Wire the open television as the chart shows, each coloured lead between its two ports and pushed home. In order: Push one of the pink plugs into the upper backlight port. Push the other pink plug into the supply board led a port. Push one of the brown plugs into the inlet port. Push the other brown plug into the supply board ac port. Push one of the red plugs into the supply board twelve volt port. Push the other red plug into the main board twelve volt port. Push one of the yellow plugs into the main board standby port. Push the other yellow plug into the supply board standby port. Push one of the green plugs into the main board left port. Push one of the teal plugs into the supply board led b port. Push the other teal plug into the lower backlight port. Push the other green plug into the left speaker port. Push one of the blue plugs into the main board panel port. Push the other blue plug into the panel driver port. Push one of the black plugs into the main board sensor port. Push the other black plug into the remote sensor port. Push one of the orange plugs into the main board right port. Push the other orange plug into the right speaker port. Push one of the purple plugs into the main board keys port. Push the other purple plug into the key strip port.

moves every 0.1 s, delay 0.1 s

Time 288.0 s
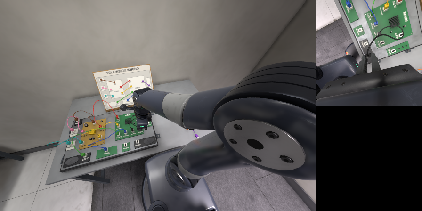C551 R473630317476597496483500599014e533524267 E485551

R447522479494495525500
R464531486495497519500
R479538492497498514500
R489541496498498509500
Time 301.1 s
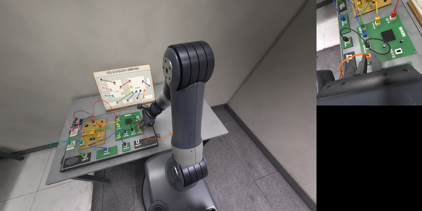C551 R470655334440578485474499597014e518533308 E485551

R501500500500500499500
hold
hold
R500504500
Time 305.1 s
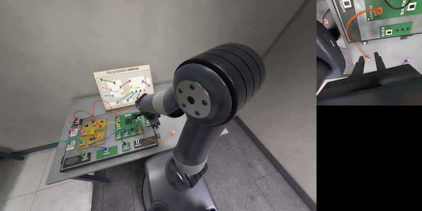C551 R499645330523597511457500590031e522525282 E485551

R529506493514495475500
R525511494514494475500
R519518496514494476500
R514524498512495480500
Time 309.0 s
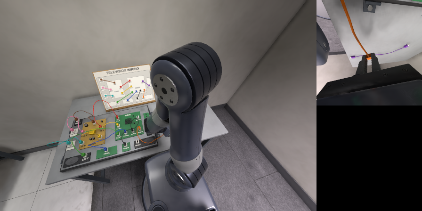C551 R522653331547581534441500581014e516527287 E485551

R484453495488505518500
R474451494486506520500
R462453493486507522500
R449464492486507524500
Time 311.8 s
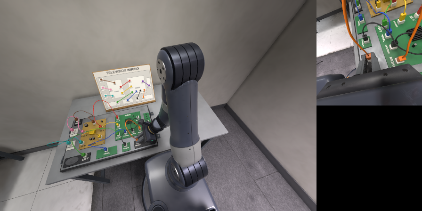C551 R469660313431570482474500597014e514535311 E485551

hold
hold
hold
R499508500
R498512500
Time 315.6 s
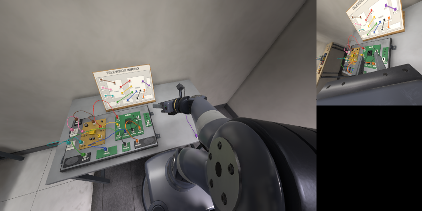C551 R500611344430555545570545555031e527526254 E485551

R523501532479517512500
R523500532479517512500
R525500533479517513500
R525500534479516513500
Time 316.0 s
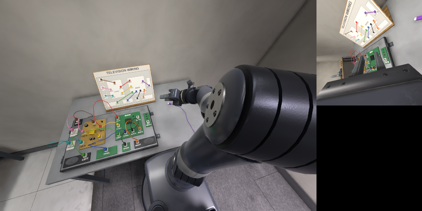C551 R510611358431556545569570518031e530524270 E485551

R526501534479516512500
R525502534479516512500
R524506533479516512500
R524511532478516513500
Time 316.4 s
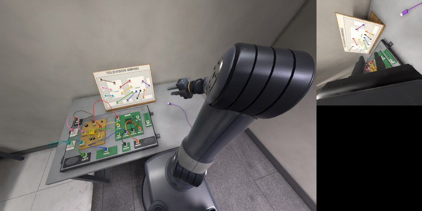C551 R521611373431557544553582477031e537526286 E485551

R522516528477515512500
R519521525476514512500
R515526521477513512500
R512530517476512511500
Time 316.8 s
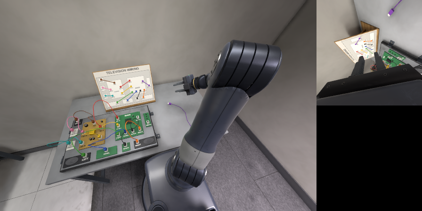C551 R530618385429559539529575440031e545531303 E485551

R510532512475512510500
R508533509475512510500
R506534508475511510500
R505536507475511509500
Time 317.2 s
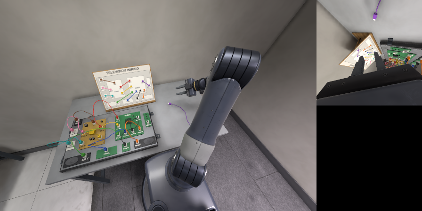C551 R535633392425559530504549413031e553541318 E485551

R505543507474511509500
R505548508476510508500
R503549509482506506500
R500544507488503503500
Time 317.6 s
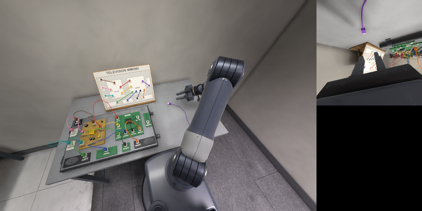C551 R537652395421558519485512402031e560555332 E485551

R498530504494501501500
R497516501
R498506499
hold
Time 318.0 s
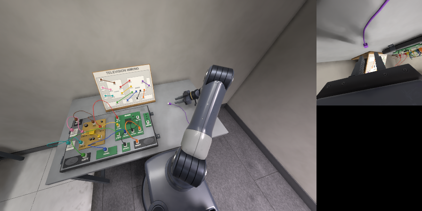C551 R537666398419557514483500402031e562567340 E485551

hold
R500499500
R498501501
R489508504500502500500
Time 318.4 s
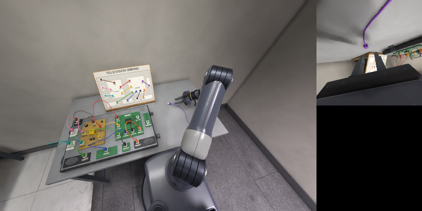C551 R537666398419558514482500402031e562567341 E485551

R480517508500504500500
R480521507500504500500
R486520504500503500500
R492515502
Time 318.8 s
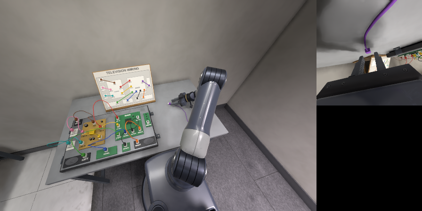C551 R530674401420557518478500403031e559571344 E485551

R495512501
R497506500
hold
hold
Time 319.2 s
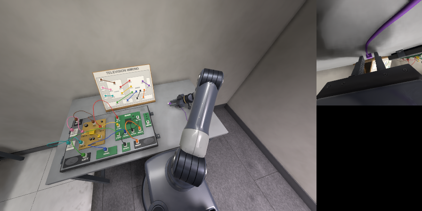C551 R528678402420557519477500403031e559574347 E485551

R499502499500500500468
hold
hold
hold
hold
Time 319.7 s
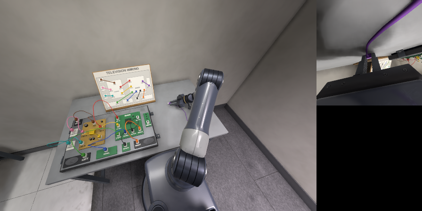C551 R528678402420557520477501403015e559574346 E485551

hold
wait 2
R498489498500499499500
R497475498503498498500
R496461497511494496500
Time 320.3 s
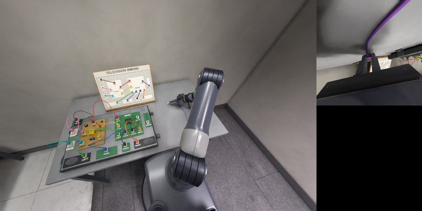C551 R527674401420557519478501403014e558572346 E485551

R494456494517489493500
R493460493521486491500
R494468493522485491500
R496473490521484491500
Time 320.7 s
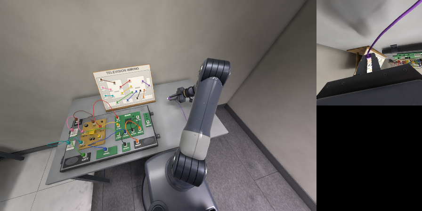C551 R525657399424561522496529404014e553558337 E485551

R497476485521484491500
R499480478521483491500
R500484471520483490500
R501490466519482490500
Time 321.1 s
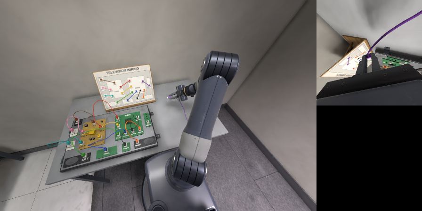C551 R524648391427564523524556421014e550547327 E485551

R500496464518480491500
R493499467517479491500
R486500472517478492500
R481500478516477493500
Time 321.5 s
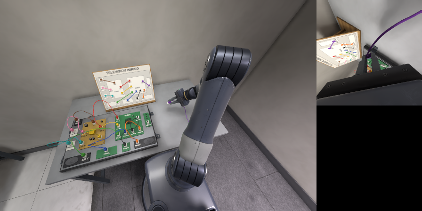C551 R522646377430569520553569450014e547539318 E485551

R479500483515477493500
R477500487515477494500
R477500489516477495500
R477499491516477495500
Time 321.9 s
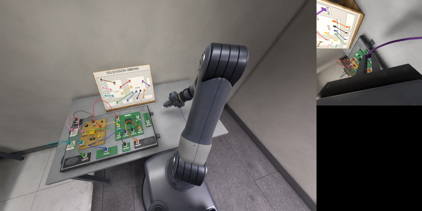C551 R512646370431572513571570490014e542536314 E485551

R478499493515477495500
R478499494515477496500
R477500494516477497500
R477500494516477497500
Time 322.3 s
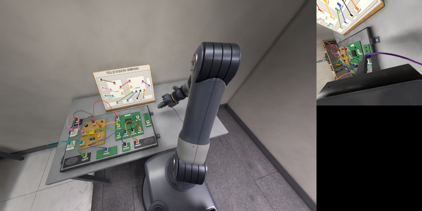C551 R502646367433574506572562532014e536535313 E485551

R478499495515477497500
R478499495515477497500
R478500495516476498500
R478500494516476498500
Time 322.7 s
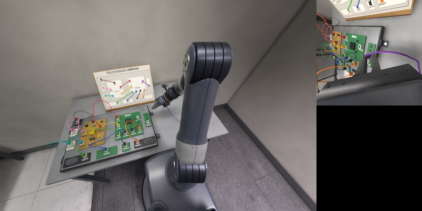C551 R492646365436577500556547568014e531535313 E485551

R478499494515477498500
R478499495515477499500
R478500495515476499500
R478500495515476500500
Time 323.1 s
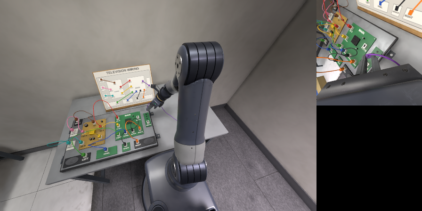C551 R482646363439579496528526592014e526535312 E485551

R477500494515477500500
R475500493515476500500
R472503493514476500500
R475513494508481500500
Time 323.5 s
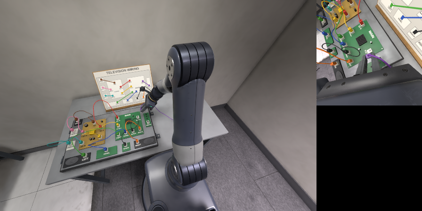C551 R471647360442581492491504600014e520535312 E485551

R482522494502487500500
R491521497500493500500
R498514499
R501506499
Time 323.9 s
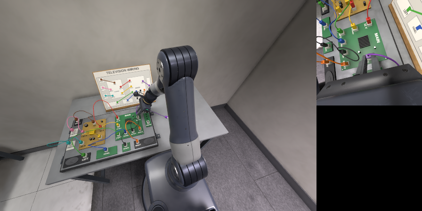C551 R464655359444582485474500597014e514540318 E485551

hold
hold
hold
R501503500
R501507499
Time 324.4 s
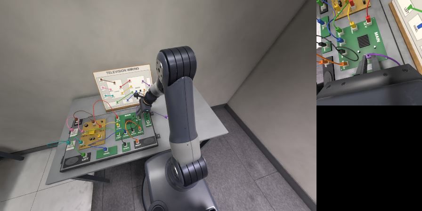C551 R464656359444582486475500597014e514540319 E485551

R500508499
R500507499
R501507500
R501508500
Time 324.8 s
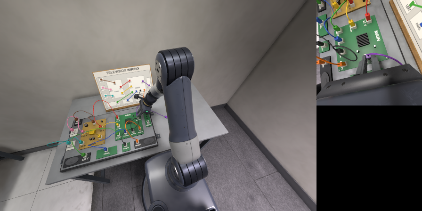C551 R464659358444582486475500597014e513542322 E485551

hold
R500505499500500499500
hold
hold
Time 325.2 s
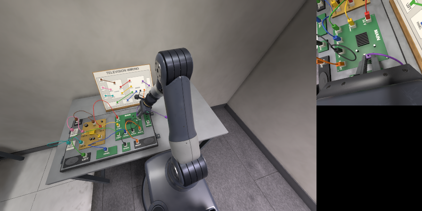C551 R464660359444581486475500597014e513543323 E485551

R499508499
R499511499
R498512499
R498511499
hold
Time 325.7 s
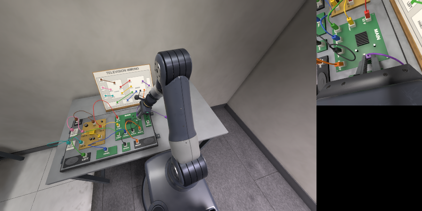C551 R464662359444581486475499597014e512544324 E485551

R498510500
R499505500
R500500500
R500499500
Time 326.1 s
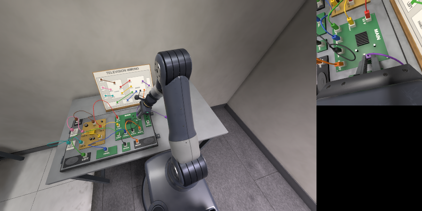C551 R464662359444581485474500597014e512544324 E485551

hold
hold
R501499500500500500512
hold
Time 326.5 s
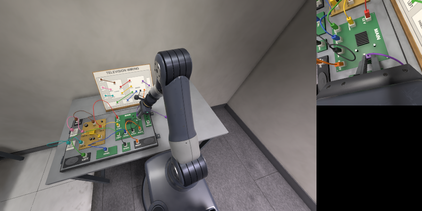C551 R464661359445582485474500597014e512543323 E485551

hold
hold
R504493500
R510482502
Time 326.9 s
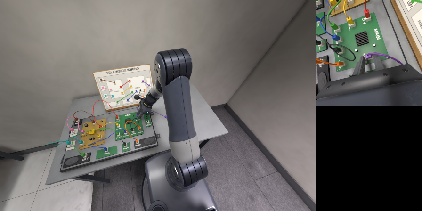C551 R464661359445582485474500597026e512543323 E485551

R516473504501503495505
R518468504503508485500
R519471504504511478500
R519480506504512475500
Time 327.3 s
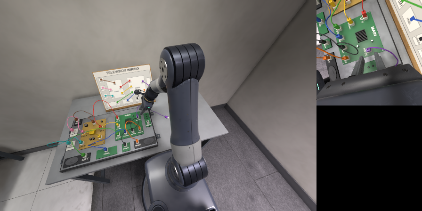C551 R471649360456590492482500598031e516536313 E485551

R521488510503513474500
R523494513501513474500
R525498513500513473500
R525500513499513473500
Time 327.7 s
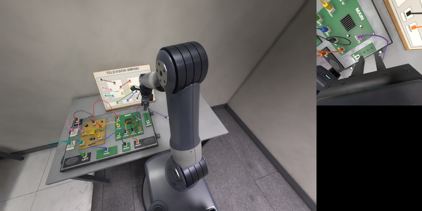C551 R480645365493600499502501600031e514533306 E485551

R525500512498514474500
R526501512496514474500
R526502512494513474500
R525504512493513475500
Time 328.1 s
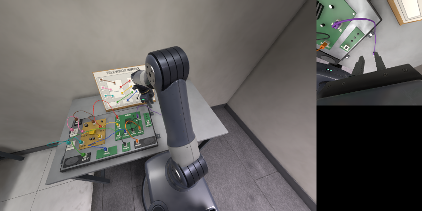C551 R491645371531595492523501597031e507539314 E485551

R523508510492513475500
R520513508491513475500
R517520506491512478500
R514528502492509483500
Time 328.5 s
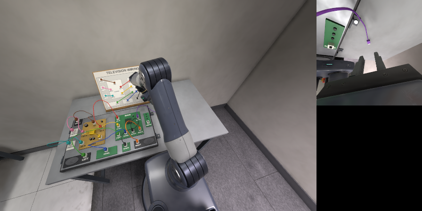C551 R500650375560575472542500591031e499554329 E485551

R510528498495506489500
R507520496
R505510497
hold
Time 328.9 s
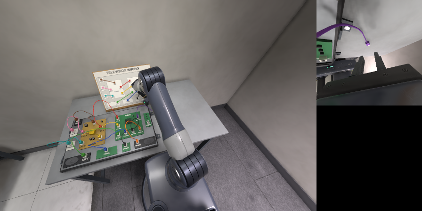C551 R504660375567564462549500587031e495568339 E485551

hold
hold
R511510493501499502500
R521520487502499504500
R525525484502499505500
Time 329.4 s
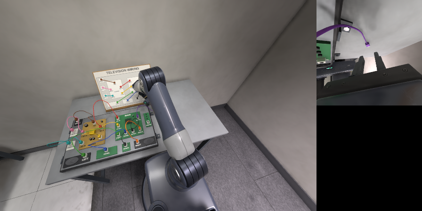C551 R506662374566565463549500587031e496567339 E485551

R523526485502499505500
R518522489
R512518493501500502500
R507515496
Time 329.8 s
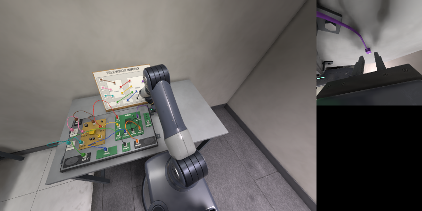C551 R516673368563570466548500588031e500566340 E485551

R505511497
hold
R501501499
hold
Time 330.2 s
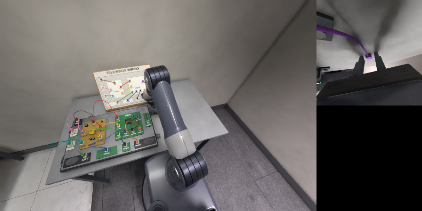C551 R518678367562571466548500588031e500568342 E485551

R501501499500500500468
hold
hold
hold
hold
